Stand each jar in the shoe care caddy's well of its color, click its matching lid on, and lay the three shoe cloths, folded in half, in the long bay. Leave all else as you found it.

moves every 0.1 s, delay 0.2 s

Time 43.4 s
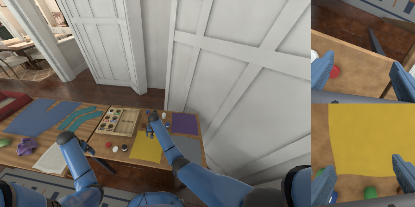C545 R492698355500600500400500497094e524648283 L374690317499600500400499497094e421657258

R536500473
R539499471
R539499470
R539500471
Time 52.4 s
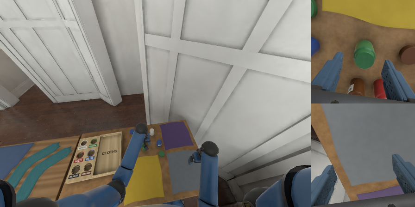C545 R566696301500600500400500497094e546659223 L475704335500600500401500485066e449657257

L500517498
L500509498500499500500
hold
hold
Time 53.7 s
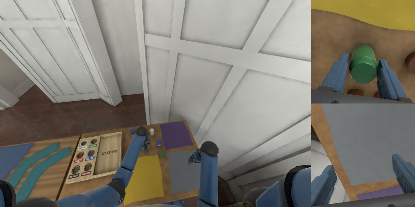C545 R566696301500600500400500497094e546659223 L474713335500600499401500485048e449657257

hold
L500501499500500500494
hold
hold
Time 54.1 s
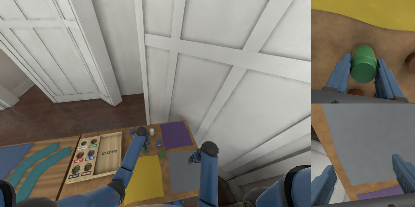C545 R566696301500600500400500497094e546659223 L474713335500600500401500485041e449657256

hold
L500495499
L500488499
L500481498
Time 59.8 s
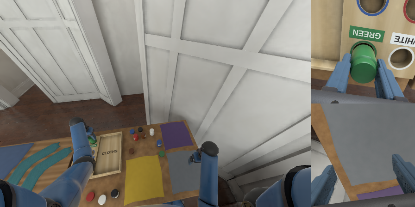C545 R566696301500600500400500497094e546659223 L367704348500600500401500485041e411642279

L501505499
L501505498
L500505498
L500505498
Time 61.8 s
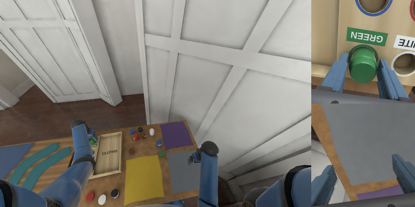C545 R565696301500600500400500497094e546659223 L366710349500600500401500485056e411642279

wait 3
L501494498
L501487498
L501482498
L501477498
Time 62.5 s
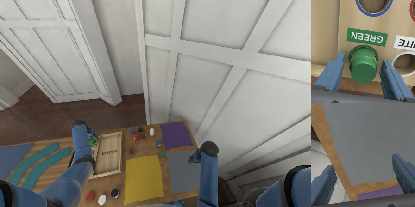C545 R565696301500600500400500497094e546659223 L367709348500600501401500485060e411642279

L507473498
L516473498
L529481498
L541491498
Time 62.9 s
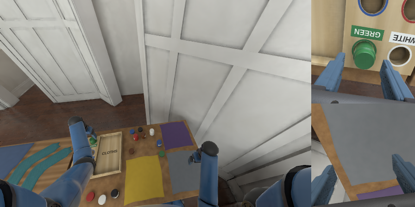C545 R565696301500600500400500497094e546659223 L368699348500600501401500485060e412643278

L549498498
L551500497
L551501497
L551501497
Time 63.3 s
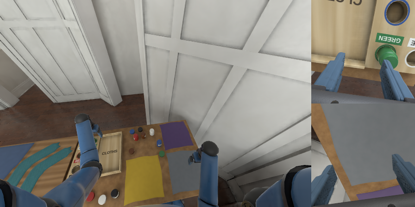C545 R565696301500600500400500497094e546659223 L384693348500600501401500485060e421648274

L551501497500500500500
L551501497
L551501498
L551501498
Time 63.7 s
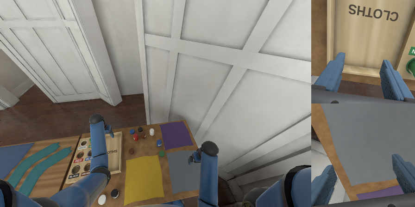C545 R565696301500600500400500497094e546659223 L407694347499600501401500484060e431652269

L551501497
L550500497
L550501497
L551501498
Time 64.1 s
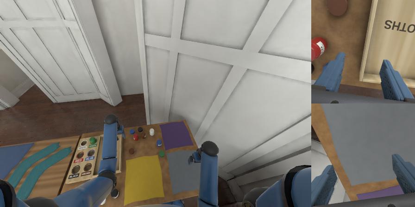C545 R565696301500600500400500497094e546659223 L429694346499600501401499484060e438654266

L551500498
L551500498
L550501497
L550501497
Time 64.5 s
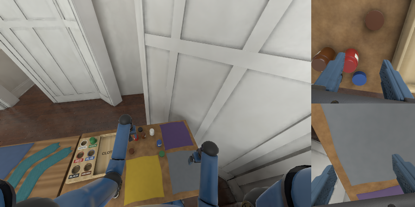C545 R565696301500600500400500497094e546659223 L449694346499600501401499484060e445654265

L551500498
L551500498
L551501497
L550501498
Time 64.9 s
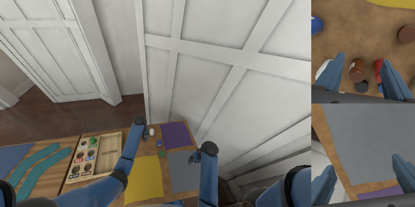C545 R565696301500600500400500497094e546659223 L475694345499600501401500484060e452653267

L546506498
L541513498
L526523498
L511531498
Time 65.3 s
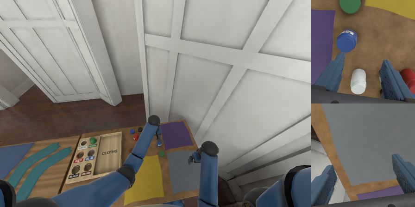C545 R565696301500600500400500497094e546659223 L496695344499600501401500484060e461650271

L503531498
L500526498
L499519499
L499514499
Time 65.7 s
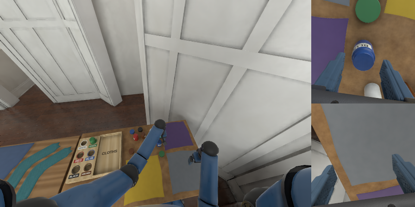C545 R565696301500600500400500497094e546659223 L504707344500600500401500485060e464649271

L500507499
hold
hold
L499500498500500500494
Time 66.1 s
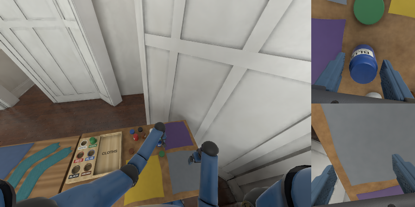C545 R565696301500600500400500497094e546659223 L504713344500600501401500485060e464649272

hold
hold
L500500499500500500494
hold
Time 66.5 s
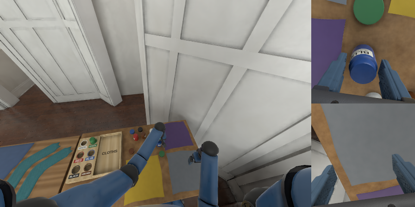C545 R565696301500600500400500497094e546659223 L504713344500600501401500485054e464649272

L500500498500500500494
hold
L500500498501500500494
hold
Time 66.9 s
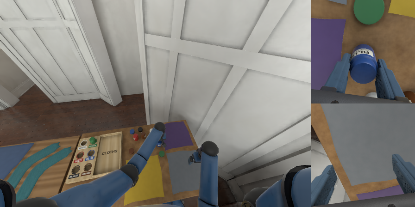C545 R565696301500600500400500497094e546659223 L504713344500600500401500485043e464649272

hold
hold
L500500499500500500494
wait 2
L500495499
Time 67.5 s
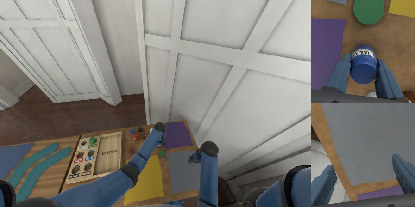C545 R565696301500600500400500497094e546659223 L504713344500600501401500485041e464649271

L500488499
L499481498
L498476498
L494472498
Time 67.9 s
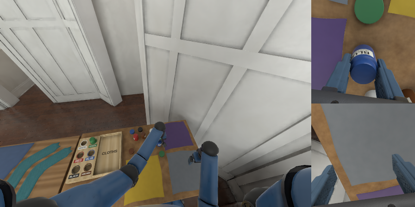C545 R565696301500600500400500497094e546659223 L504711344500600501401500484041e463649271

L486472496
L472481494
L459491492
L453497492
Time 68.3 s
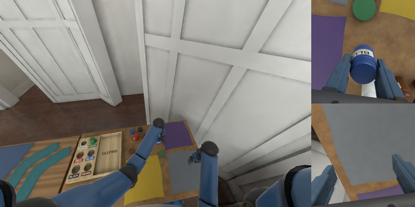C545 R565696301500600500400500497094e546659223 L501699343500600501401500484041e462650270

L452499491
L452500491
L452501491
L452501491
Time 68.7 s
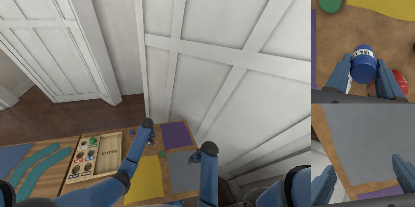C545 R565696301500600500400500497094e546659223 L482696341500600501401501484041e453654264

L451500491
L451500492
L451500492
L452501491
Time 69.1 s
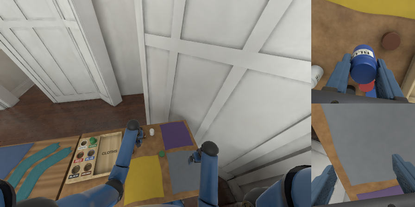C545 R565696301500600500400500497094e546659223 L463697338500600501401501485041e446657257

L452500491
L452500491
L452500492
L452500492
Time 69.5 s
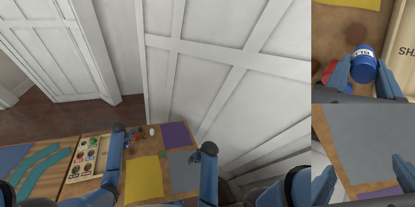C545 R565696301500600500400500497094e546659223 L441697335500600501401501485041e441658253

L451500491
L451500491
L452500492
L452500492
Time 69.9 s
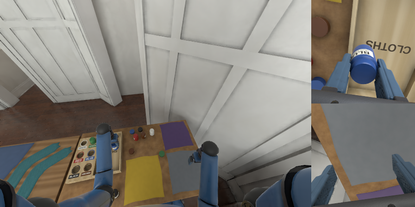C545 R565696301500600500400500497094e546659223 L420696332500600501401501485041e437658253

L452500491
L452500492
L454500492
L458500493
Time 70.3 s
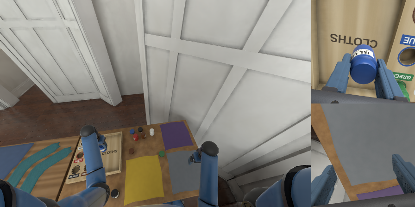C545 R565696301500600500400500497094e546659223 L396697328500600501401500485041e431657255

L463502494
L472506495
L480510496
L489513497
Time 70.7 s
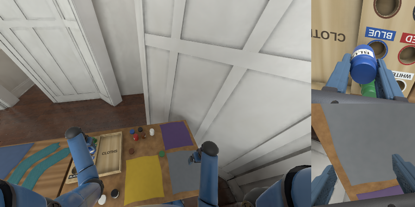C545 R565696301500600500400500497094e546659223 L377697325500600501401500485041e423655259

L497512498
L500507498
hold
hold
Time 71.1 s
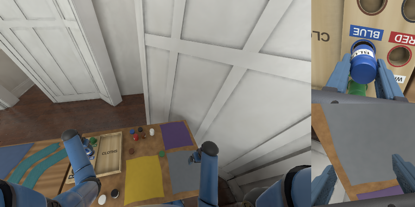C545 R565696301500600500400500497094e546659223 L371702325500600501401500484041e421654259

hold
L501501499
L501503500
L500505500
L500505499
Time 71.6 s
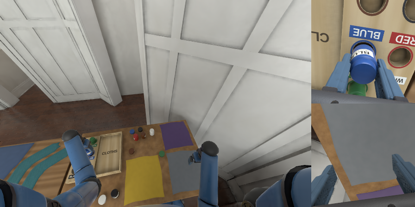C545 R565696301500600500400500497094e546659223 L371703325500600501401500484041e421654259

L500505499
L500506499
L500506499499500500500
L500505499
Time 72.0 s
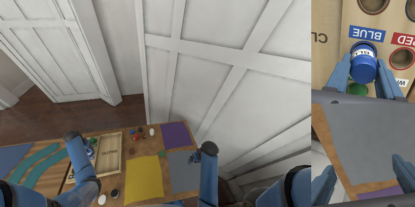C545 R565696301500600500400500497094e546659223 L371705325500600501401500484041e421654259

L500505499
L501506498
L501506498
L500505499
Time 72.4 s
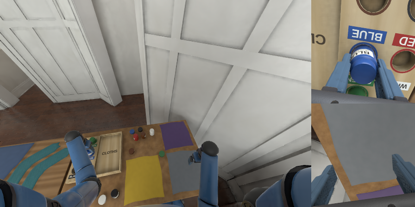C545 R565696301500600500400500497094e546659223 L371708325500600500401500484041e421654260

L500505499
L500505499
L500504498
L500504498
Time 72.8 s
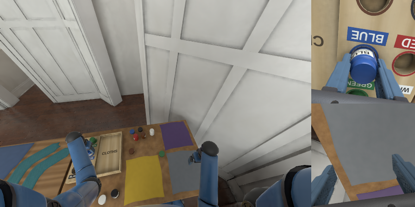C545 R565696301500600500400500497094e546659223 L371710325500600500401500485041e421654259

hold
L500500499
hold
R500500499
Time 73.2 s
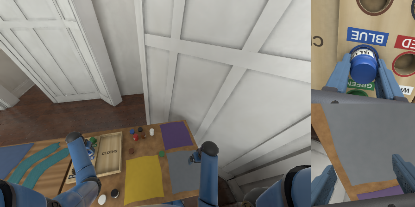C545 R565696301500600500400500497094e545659224 L371710325500600500401500485041e421654260

hold
hold
hold
L500501499500500500517
